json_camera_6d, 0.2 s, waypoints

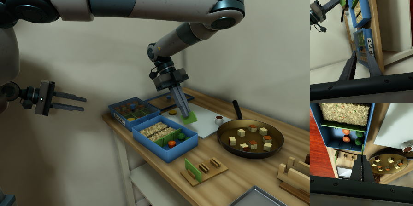R 119 39 831, 41 91 -6, 79 -32 53, 3. L -304 6 924, 85 19 49, -30 94 18, 30. Base. Camera 512, -9 -91 -41
{"right": {"position": [0.119, 0.039, 0.831], "rotation": [-0.463, 0.259, 0.848, 0.788, -0.319, 0.527], "gripper": 0.003}, "left": {"position": [-0.304, 0.006, 0.924], "rotation": [0.422, 0.298, -0.856, -0.304, 0.936, 0.176], "gripper": 0.030}, "base": [0.000, 0.000, 0.000]}

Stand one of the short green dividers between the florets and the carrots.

{"right": {"position": [0.104, 0.046, 0.817], "rotation": [-0.552, -0.008, 0.834, 0.794, -0.310, 0.523], "gripper": 0.000}, "left": {"position": [-0.305, 0.006, 0.924], "rotation": [0.422, 0.298, -0.856, -0.304, 0.936, 0.176], "gripper": 0.030}, "base": [0.000, 0.000, 0.000]}
